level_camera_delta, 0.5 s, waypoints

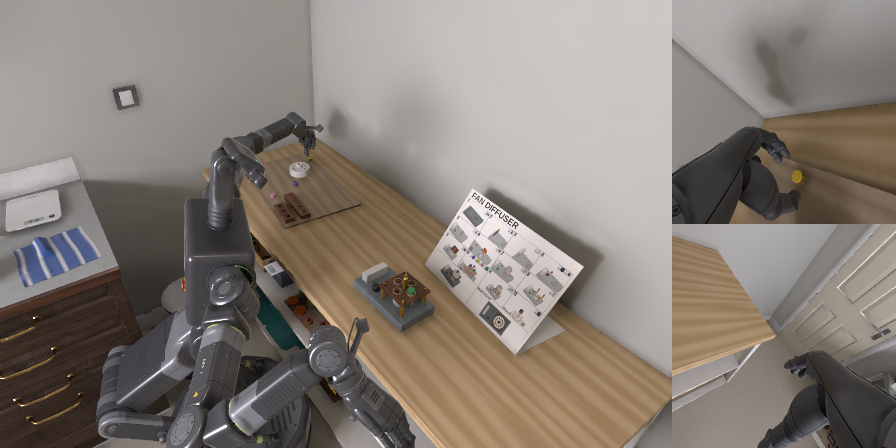R 79 849 479, 0 100 0, 87 0 -49, 96, tips 15 -12 123, 21 106 124, 4 106 125, -13 107 122, -28 104 102. L -130 961 1890, 3 100 8, -26 9 -96, 47, tips 15 -16 124, 23 -77 125, 7 -78 125, -10 -40 66, -21 -39 59. Base. Camera 1033, -1 59 81, 100 1 0

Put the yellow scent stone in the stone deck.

R500500500t500500500 L497521513501498500501t500500500m500499500r500500499l500500500 B500500500
